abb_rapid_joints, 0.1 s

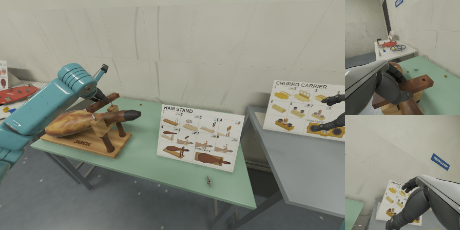R joints 40 19 17 123 18 -86 19, 566 -379 386, 63 11 -77, 74 -37 56, 90, tips 15 -6 124, 21 99 125, 4 99 125. L joints 56 61 -28 114 29 -107 115, 541 449 338, 57 -7 -82, -10 -99 1, 26, tips 15 -26 124, 20 -66 126, 4 -67 125. Torso joints 305. Base. Head 14 37. Camera 154 21 614, 77 19 -61, 24 -97 0
T_ROB_R: MoveAbsJ [40.3,19.1,17.5,123.3,18.0,-85.9,18.7], vmax, fine, tool0;
T_ROB_R: g_MoveTo 89.8;
T_ROB_R: Set_thumb [15.1,-5.7,124.2];
T_ROB_R: Set_index [21.5,98.9,125.4];
T_ROB_R: Set_middle [3.8,99.2,125.0];
T_ROB_L: MoveAbsJ [56.2,60.5,-28.0,113.9,29.4,-107.0,114.8], vmax, fine, tool0;
T_ROB_L: g_MoveTo 25.7;
T_ROB_L: Set_thumb [14.5,-25.9,124.2];
T_ROB_L: Set_index [19.8,-66.2,125.6];
T_ROB_L: Set_middle [4.0,-67.1,125.0];
Set_torso [304.6];
Set_base [0.0,0.0,0.0];
Set_head [14.0,37.2];

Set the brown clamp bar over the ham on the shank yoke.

T_ROB_R: MoveAbsJ [40.1,19.0,17.5,123.2,17.9,-85.7,18.7], vmax, fine, tool0;
T_ROB_R: Set_index [21.5,99.0,125.4];
T_ROB_R: Set_middle [3.9,99.4,125.0];
T_ROB_L: MoveAbsJ [55.3,60.7,-28.2,112.6,26.8,-107.9,118.2], vmax, fine, tool0;
T_ROB_L: g_MoveTo 10.9;
T_ROB_L: Set_thumb [18.5,-58.1,111.8];
T_ROB_L: Set_index [19.8,-43.8,117.2];
T_ROB_L: Set_middle [4.4,-57.0,121.2];
Set_base [0.0,0.2,0.0];
Set_head [13.8,37.2];
